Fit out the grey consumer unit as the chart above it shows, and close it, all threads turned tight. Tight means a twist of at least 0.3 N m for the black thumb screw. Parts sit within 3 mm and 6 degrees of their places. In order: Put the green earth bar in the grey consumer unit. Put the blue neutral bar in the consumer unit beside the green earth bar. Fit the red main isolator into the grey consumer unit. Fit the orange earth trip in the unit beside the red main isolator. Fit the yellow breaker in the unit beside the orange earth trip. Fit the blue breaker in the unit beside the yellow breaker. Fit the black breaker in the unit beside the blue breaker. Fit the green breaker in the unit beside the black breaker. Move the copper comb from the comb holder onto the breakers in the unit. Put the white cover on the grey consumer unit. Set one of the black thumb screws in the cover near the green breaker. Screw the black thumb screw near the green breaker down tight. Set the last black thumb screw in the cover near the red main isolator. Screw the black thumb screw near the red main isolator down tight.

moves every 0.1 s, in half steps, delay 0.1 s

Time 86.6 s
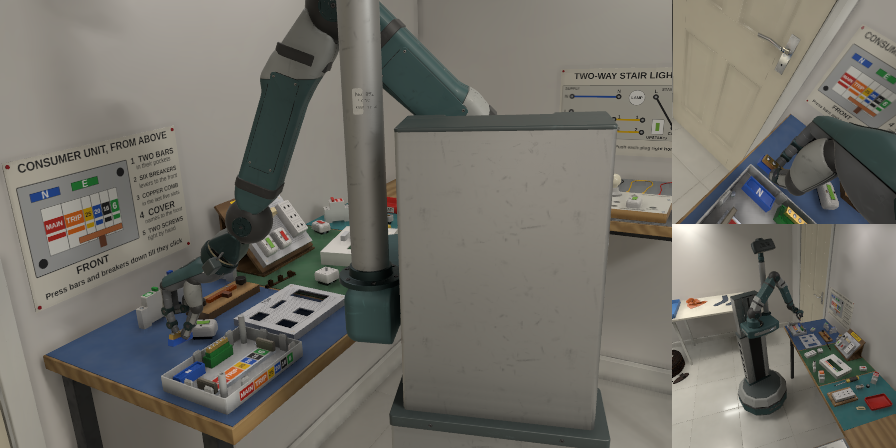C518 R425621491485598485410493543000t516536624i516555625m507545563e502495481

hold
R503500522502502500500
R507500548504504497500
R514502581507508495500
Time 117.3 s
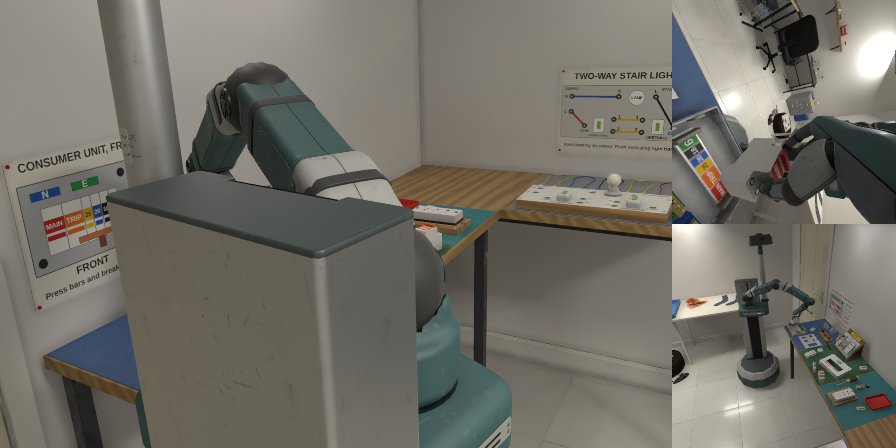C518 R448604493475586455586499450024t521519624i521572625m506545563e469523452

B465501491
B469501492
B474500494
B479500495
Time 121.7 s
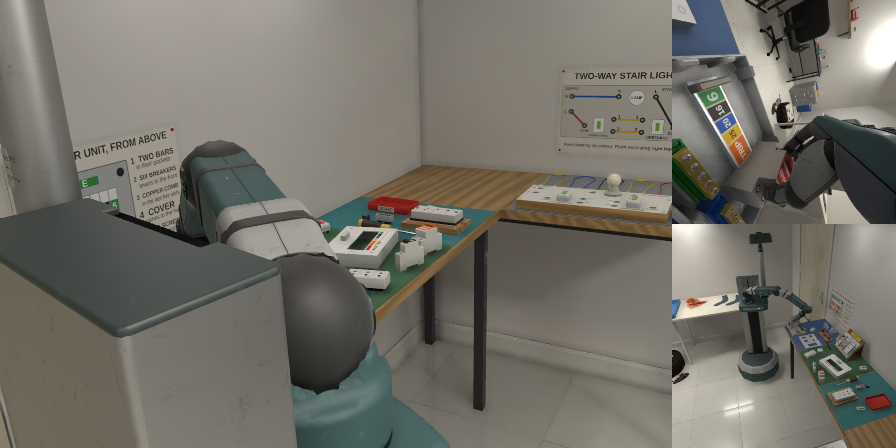C518 R441630484470583454584501446025t512517624i518570625m506545563e460545447

R495488495
R495490497t503536489
hold
hold
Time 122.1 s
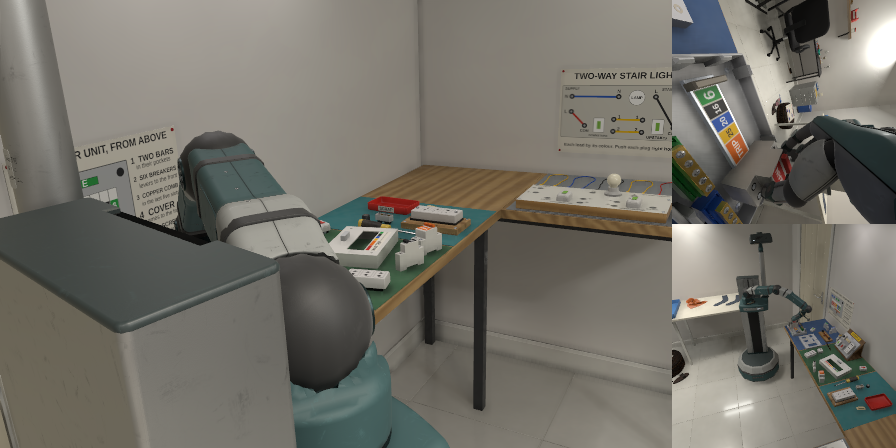C518 R441629484470583454584501447025t516517625i521570625m506545563e459542446

R496494499t500519496i499484495
Rt499500500i500499500
Rt500498500i501502500
Rt500496500i501503500
Rt499492499i499509500m500499503
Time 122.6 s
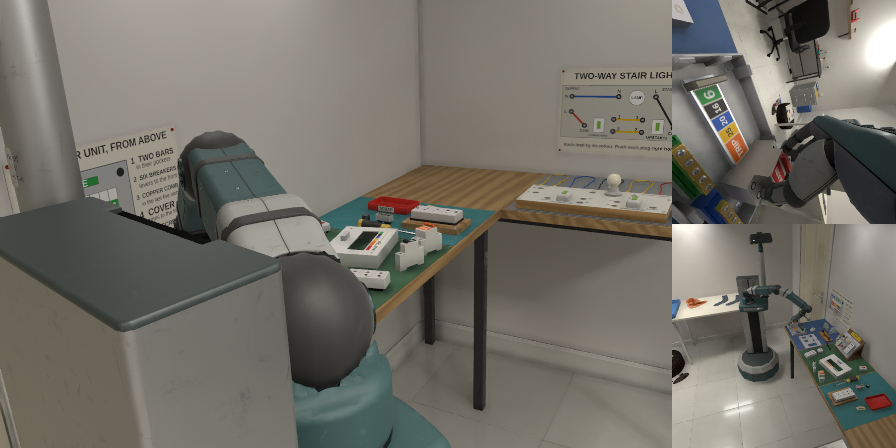C518 R441628484470583454585501447029t516514625i521573626m506545563e459542446

R498500498t499494500i496511500m500500506
Rt499498500i495507500m500500506
Rt499502500m500500506
R500490500t500502500m500499505
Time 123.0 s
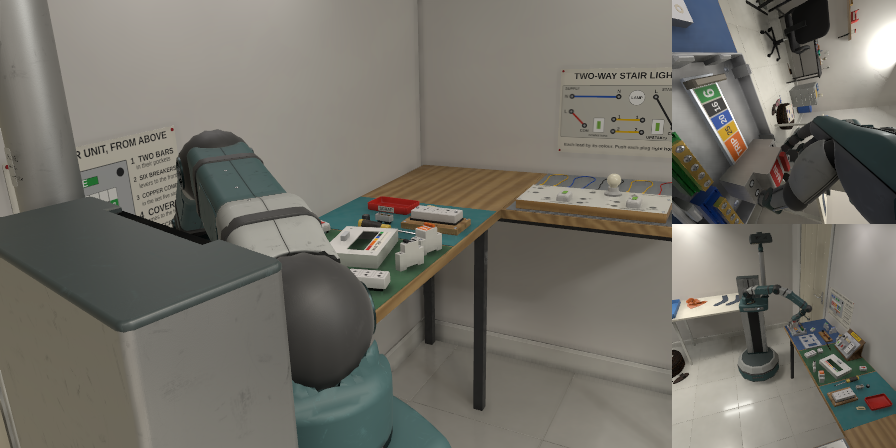C518 R440628483470583454585501447040t515509624i518583626m506544568e459542446

R500474500t500502500i499499500m500499504
R502456500t500499500i499501500
R504440499
R508442501t500499500
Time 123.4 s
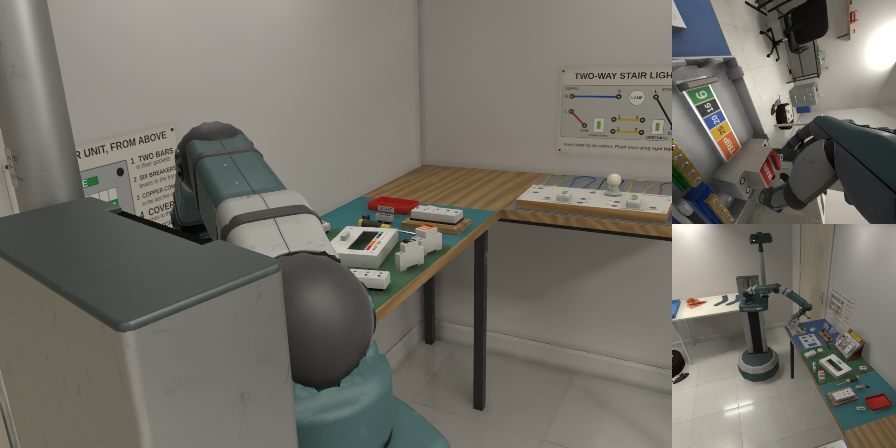C518 R440623484470583454585501447037t515511624i516582626m506543574e459538445

R515458504500502502500
R525478508503504504500
R536492511505504505500
R544498512505506507500
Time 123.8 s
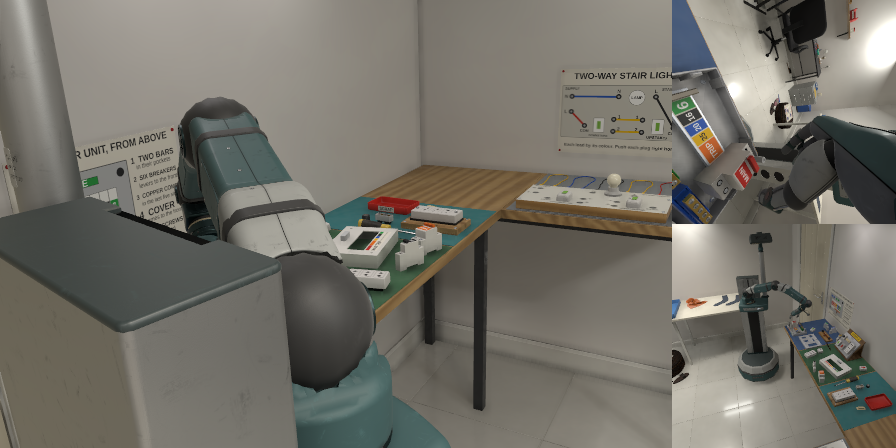C518 R444614485467583456584504445038t515510624i515583626m506543574e464530444

R552500513505506507500
R561500514507508509500
R568500512509508509500
R576498511509510509500
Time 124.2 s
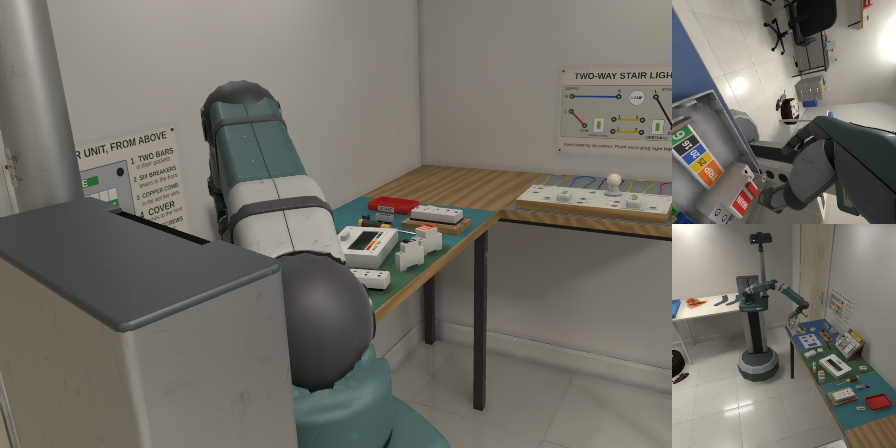C518 R454614488460583461581511442038t515510624i515583626m506543574e470526444

R584500510512510510500
R590500507514510510500
R595500503516512510500
R601500500516512510500
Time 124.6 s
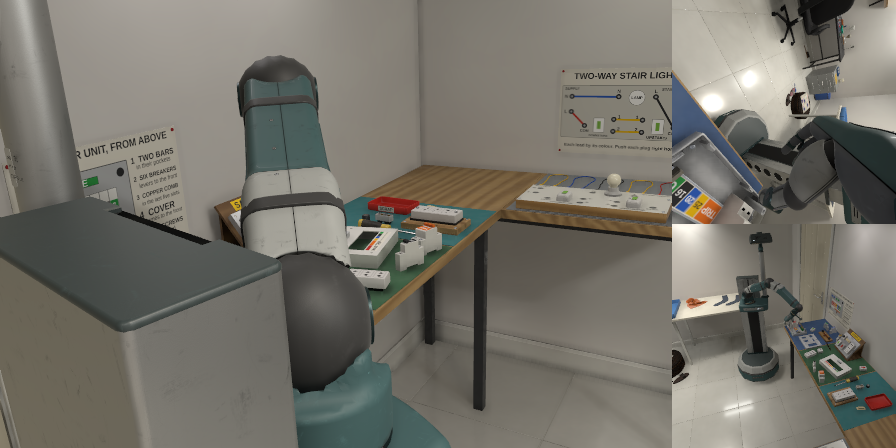C518 R473614491451582471575522437038t515510624i515583626m506543574e482519443

R606500495517512508500
R609500488519512507500
R613498482519512505500
R618498475521512505500
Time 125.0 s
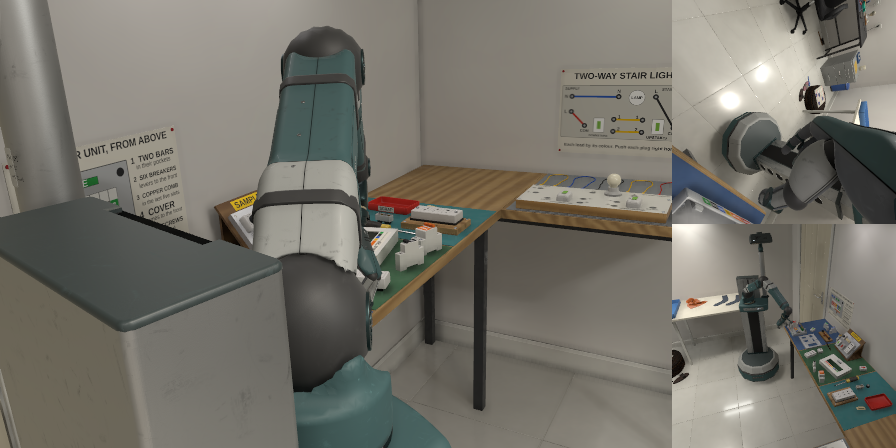C518 R500614490442581488566537434038t515510624i515583626m506543574e501510437

R619500469521512503500
R618500461522514501500
R618500453522514499500
R617500445522512497500
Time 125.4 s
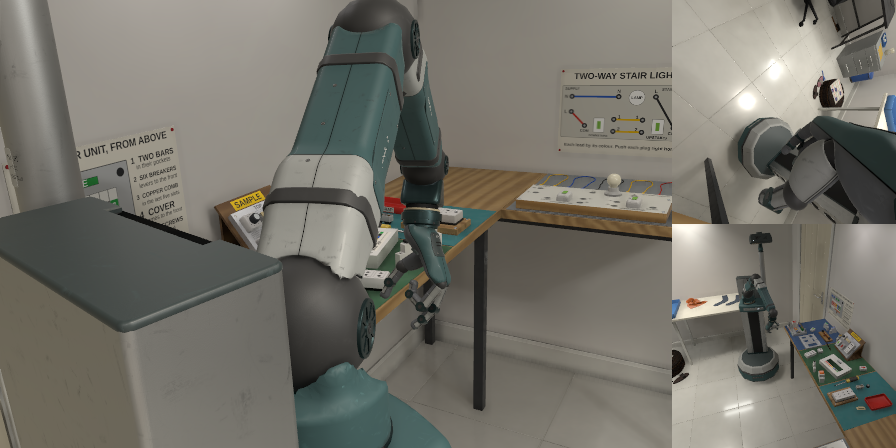C518 R527613484440580507558550435038t515510624i515583626m506543574e515503427

R616500437521512495500
R613500429521514493500
R610500422521512491500
R605500414520512487500
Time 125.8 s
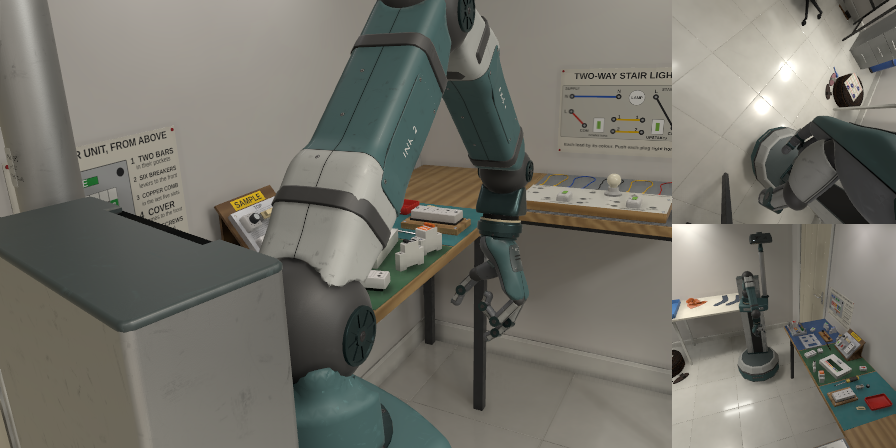C518 R551614472443579524554557438038t515510624i515583626m506543574e524498418

R600500407520512485500
R593500400518512483500
R588500392516512484500
R583500385514512482500
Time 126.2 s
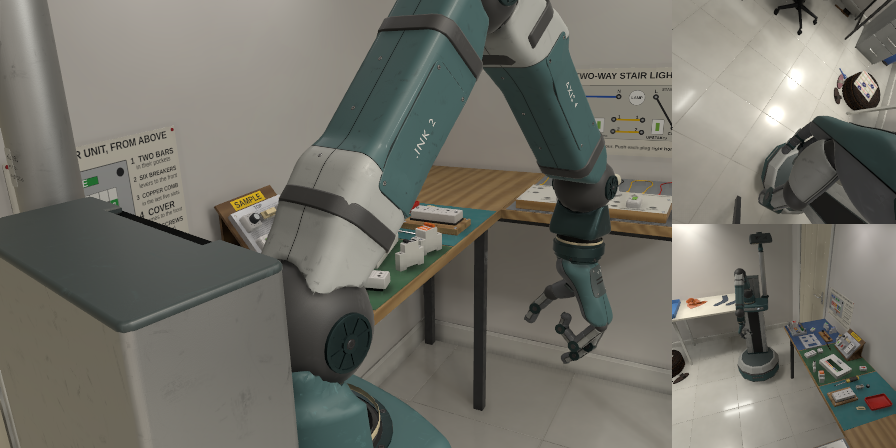C518 R577614449456580541555560442038t515510624i515583626m506543574e532492400

R576500380511512480500
R567500375509512479500
R559500374507512479500
R550500372505512477500
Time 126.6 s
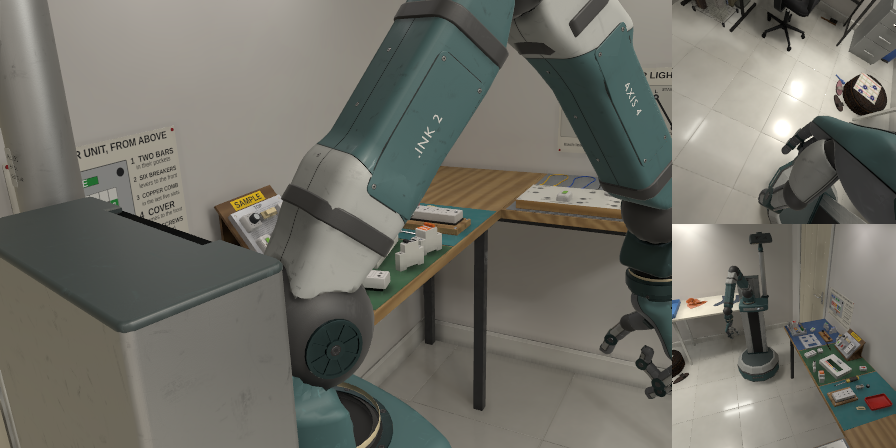C518 R592614427470581550558557442038t515510624i515583626m506543574e534489389

R542500369501510478500
R533500366499510478500
R526500369497512478500
R516500370495512479500
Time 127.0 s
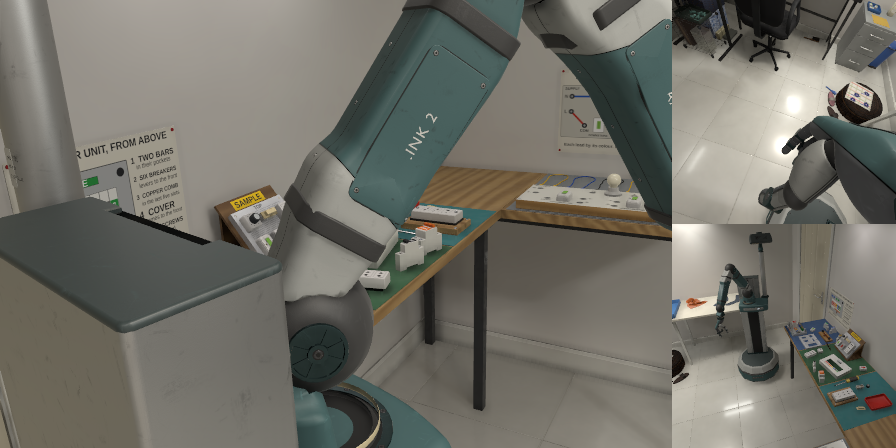C518 R603613397490584554562547437038t515510624i515583626m506543574e534486374

R508500374493510479500
R503500376491510479500
R497500381489512481500
R490500386490512483500
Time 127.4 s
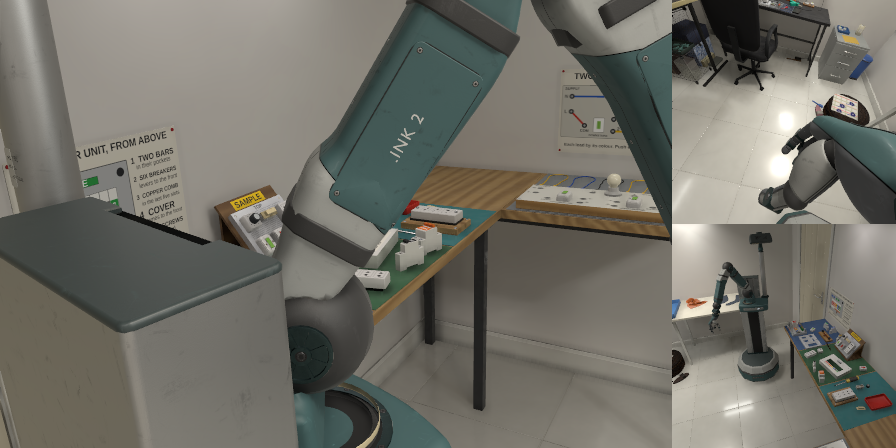C518 R605613374506586550563536431038t515510624i515583626m506543574e533485367

R484500391488510486500
R480500400488510486500
R478502406488510488500
R475502413486510490500
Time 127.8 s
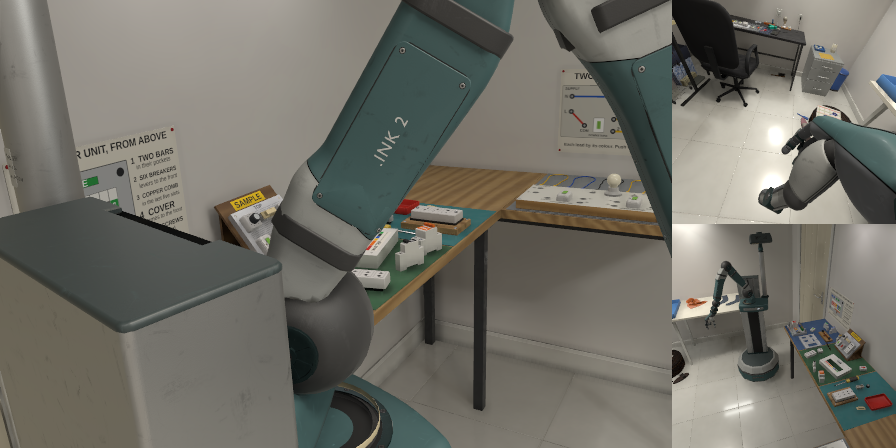C518 R603613349521589541561521423038t515510624i515583626m506543574e530485357

R474500419486508490500
R474500429489508492500
R473500437489508492500
R474500443489508493500
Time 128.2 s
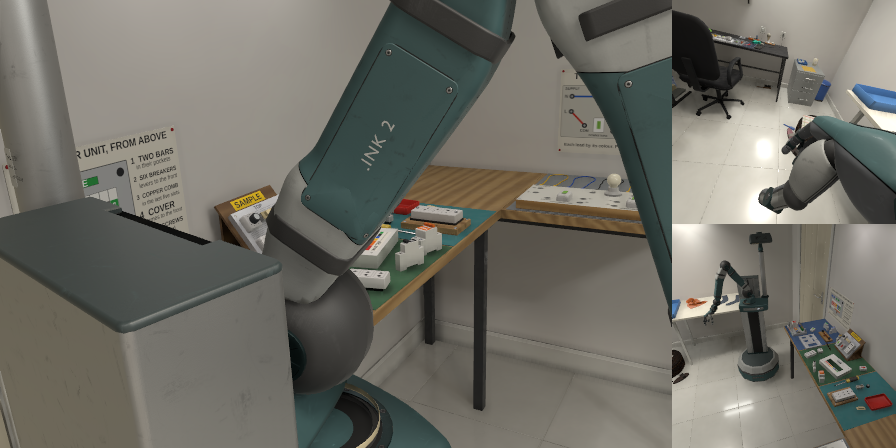C518 R599613334529590533557511419038t515510624i515583626m506543574e529485352

R477500451491506495500
R480500460492506497500
R483502468493504497500
R486502476496504499500
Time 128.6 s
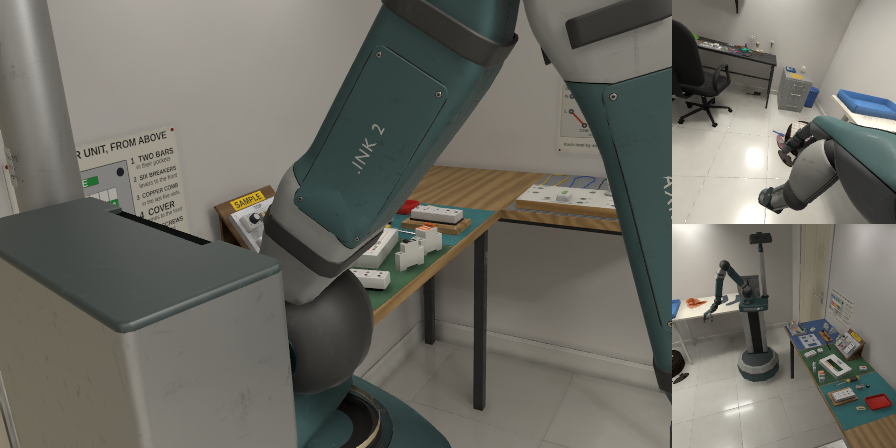C518 R594613323535591525553503415038t515510624i515583626m506543574e528485348

R492500483496502499500
R495500491
R497500496
hold
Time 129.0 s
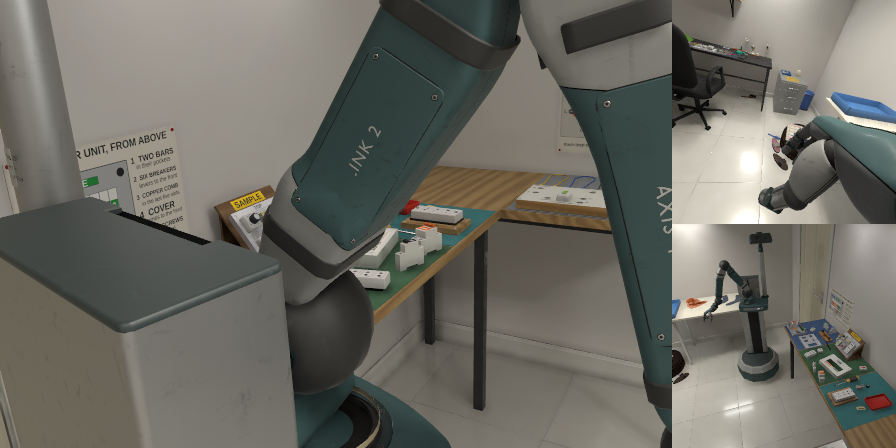C518 R592614320536591522552500415038t515510624i515583626m506543574e527485347

hold
B502500502
B507500505
B515500510
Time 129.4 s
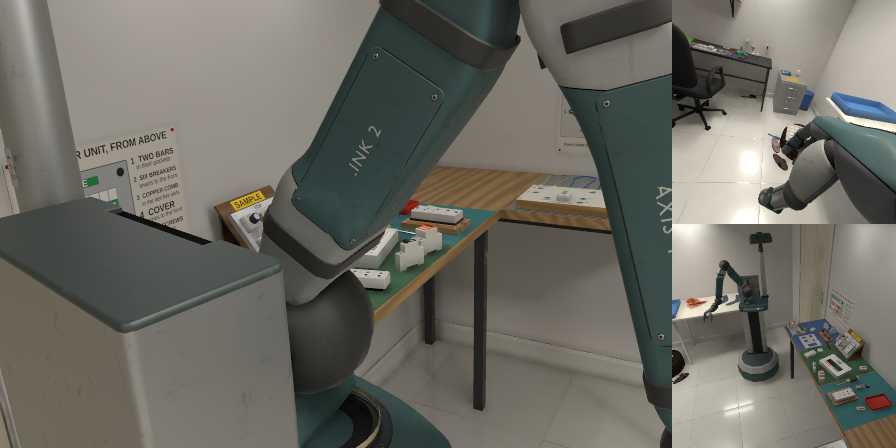C518 R593614321536591522553500415038t515510624i515583626m506543574e528485348

B523500514
B531501519
B538501524
B544501527
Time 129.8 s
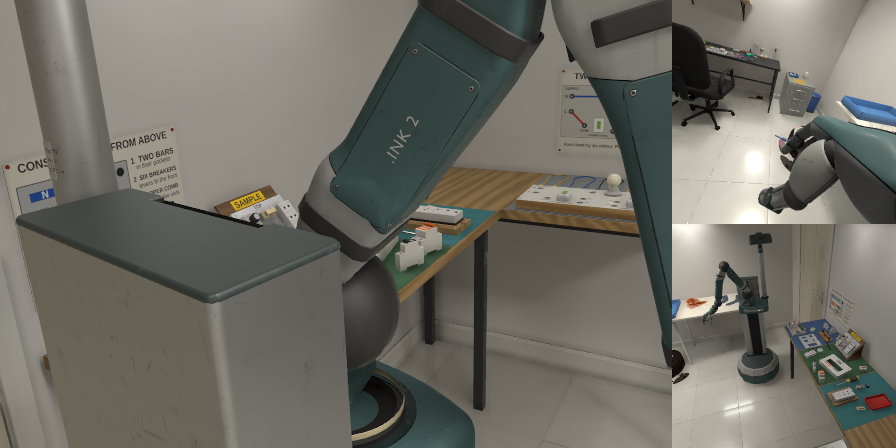C518 R604614337534591524557500418038t515510624i515583626m506543574e537485360

B550501530
B556502534
B561502538
B564502539
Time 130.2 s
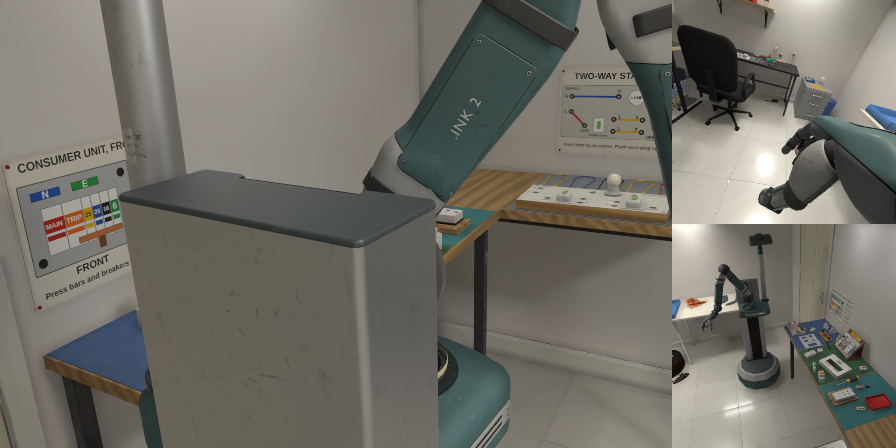C518 R621614367532591528565500424038t515510624i515583626m506543574e553485383

R500500502 B567503541
B569503543
B571503543
B572503542
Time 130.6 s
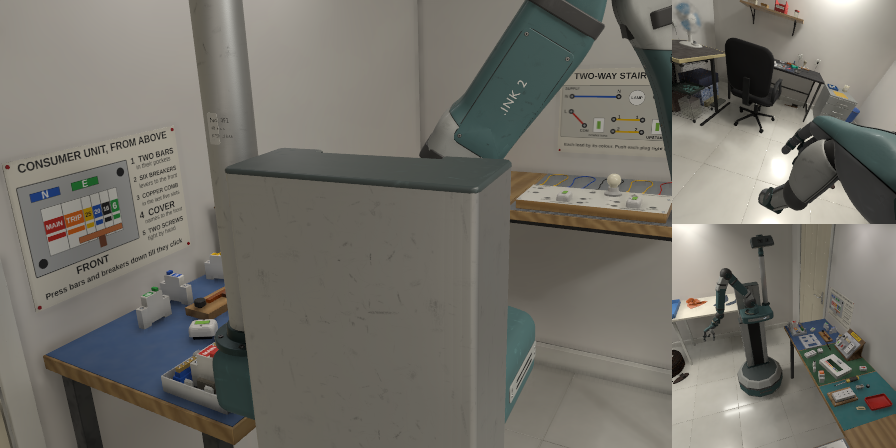C518 R639614408528591531575500434038t515510624i515583626m506543574e569485415

B571503543
B569503542
B567503541
B564503538
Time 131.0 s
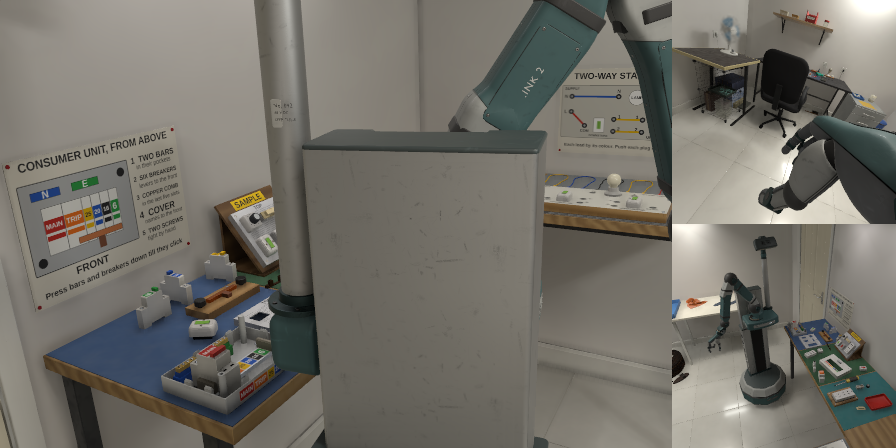C518 R650614446524591534582500443038t515510624i515583626m506543574e578485441

B560502535
B555502532
B549502530
B543502527
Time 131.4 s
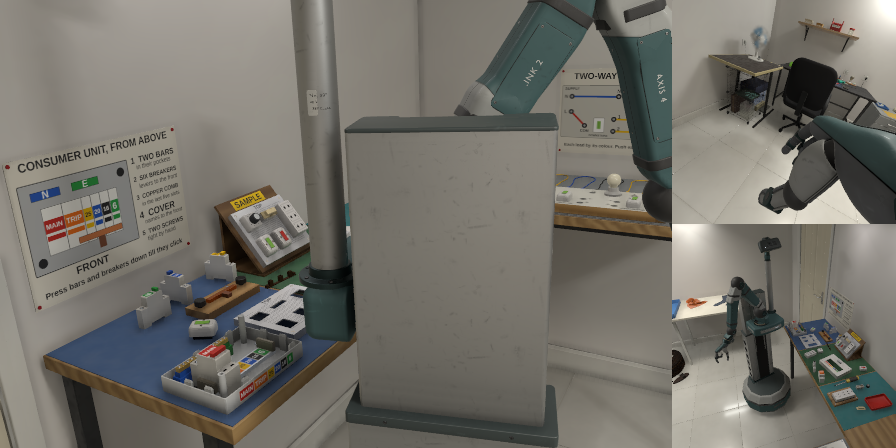C518 R656614483520591537588500452038t515510624i515583626m506543574e586485471

B537501521
R500500498 B530501516
B522501513
B514501509
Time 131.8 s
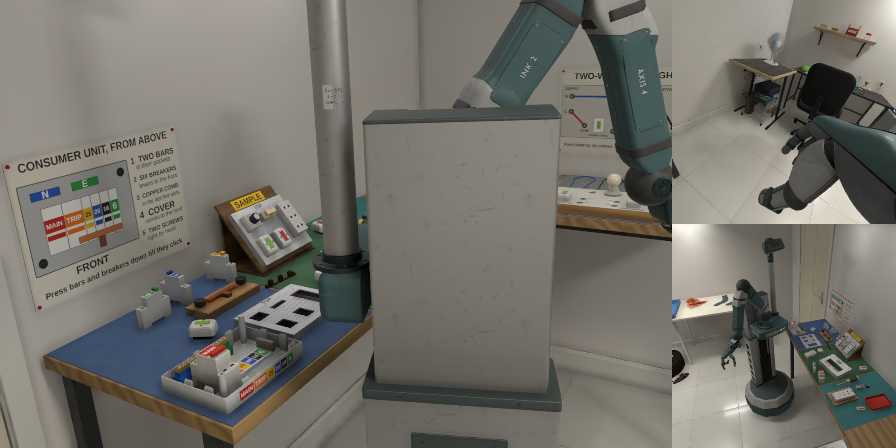C518 R658614505518591538591500458038t515510624i515583626m506543574e589485491

R500498498 B507501504
R500498498 B502501506
B503501513
B506501524
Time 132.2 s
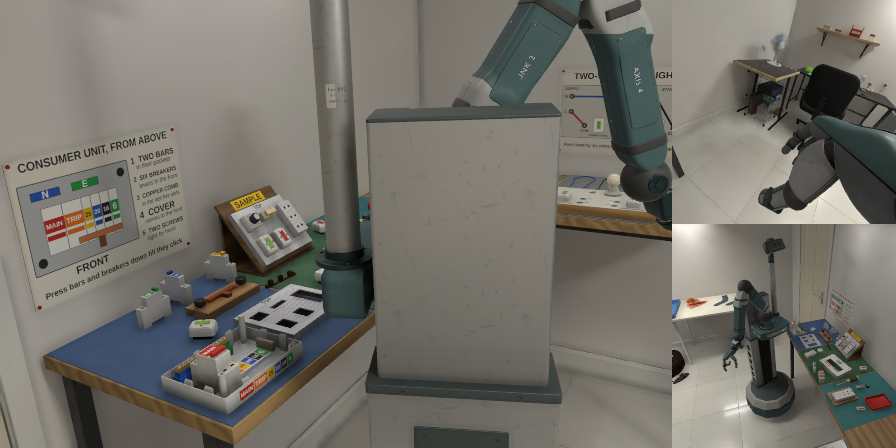C518 R658614510517591538591500459038t515510624i515583626m506543574e589485495

B509501532
B511501540
R498500500 B514501548
B516501554
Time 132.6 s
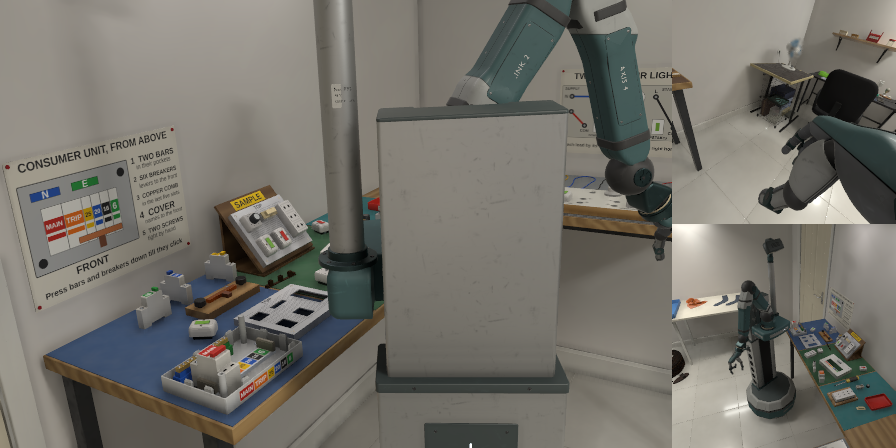C518 R654614526513591540595500469038t515510624i515583626m506543574e588485503

B518502560
B520502566
B521502570
R500500502 B522502573
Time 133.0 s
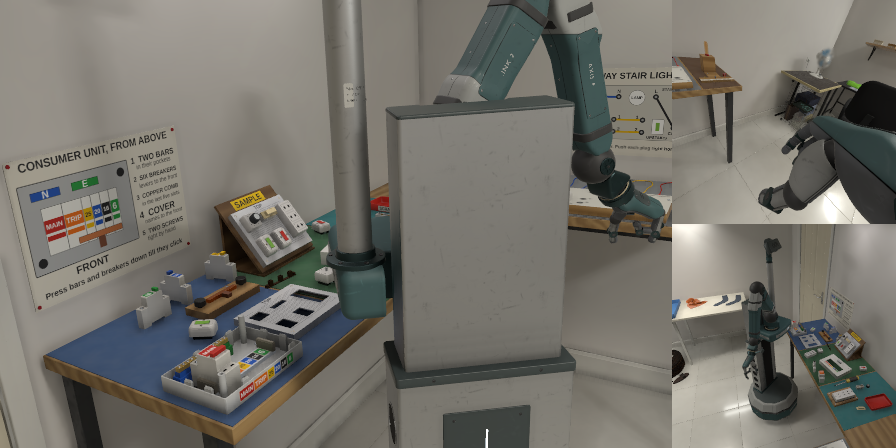C518 R641614560504591542600500491038t515510624i515583626m506543574e581485524

B522502577
B523502578
B523502579
B523502578
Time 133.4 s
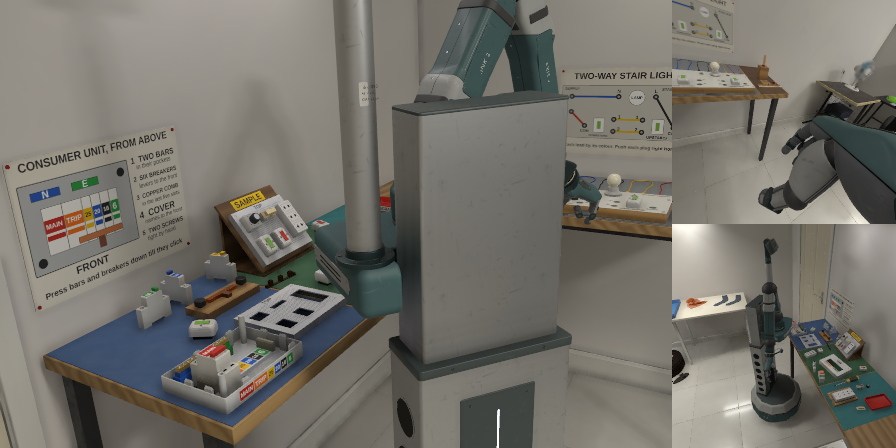C518 R619614591493591542599500515038t515510624i515583626m506543574e569485542

B521502575
B520502571
B519502568
B518502562
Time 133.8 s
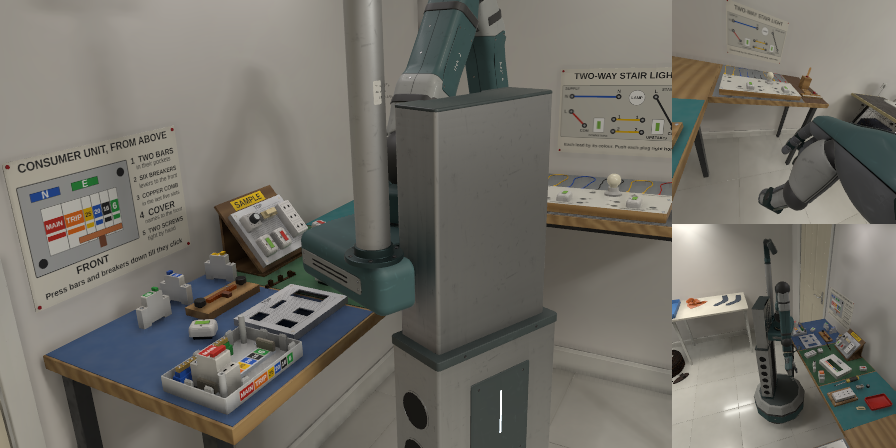C518 R593614615484591539593500537038t515510624i515583626m506543574e555485555

B516502555
B514502548
B512501540
B509501532
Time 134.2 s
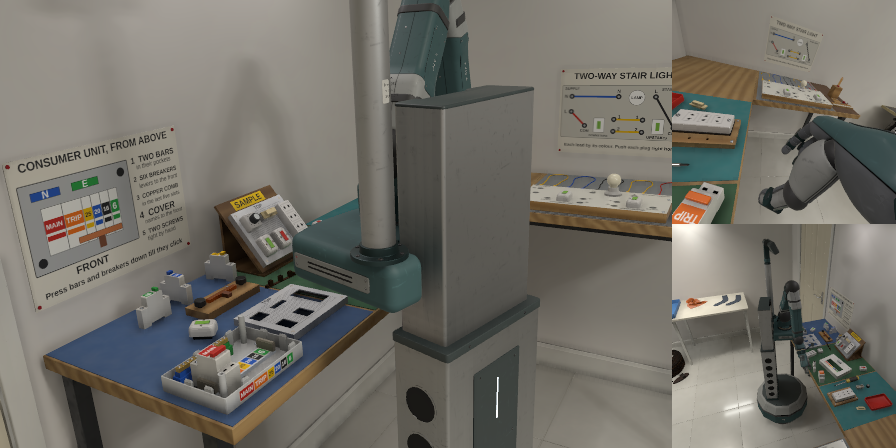C518 R572614627479591536586500551038t515510624i515583626m506543574e543485563

R500500500 B506501523
B503501515
R502500498
hold
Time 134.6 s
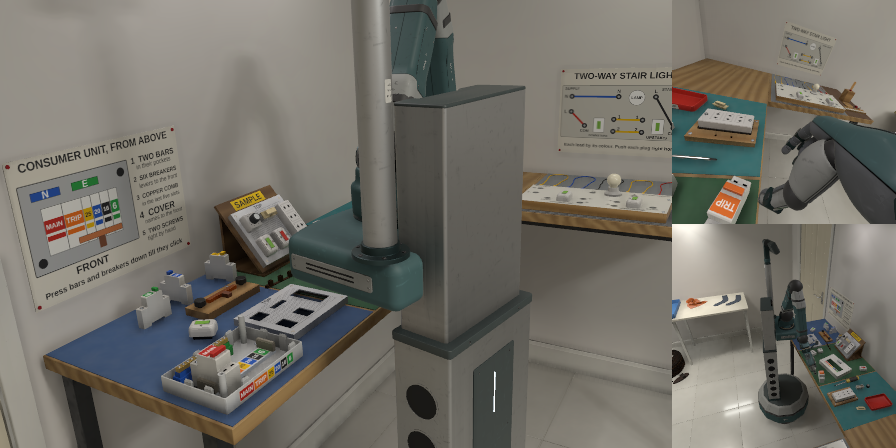C518 R566614630477591535584500554038t515510624i515583626m506543574e540485564

hold
hold
R485508506500496500500 B500500500
R468516515502494502500
